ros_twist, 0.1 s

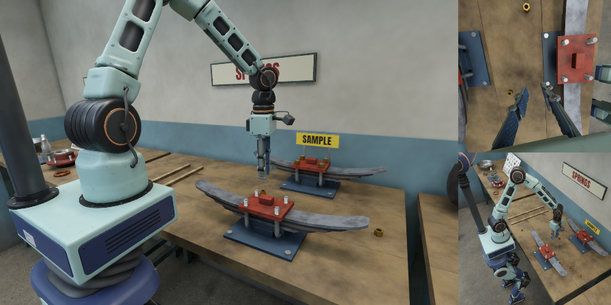R 422 -164 146, -1 0 -100, -98 -19 1, 34. Base. Camera -233 -484 431, 79 54 -29, 55 -83 -6

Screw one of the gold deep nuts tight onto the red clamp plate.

twist: {linear: {x: 0.172, y: 0.105, z: -0.094}, angular: {x: -0.05, y: 0.02, z: 0.32}}
gripper: {position: 0.034}
cmd_vel: {linear: {x: 0.000, y: 0.000}, angular: {z: 0.00}}
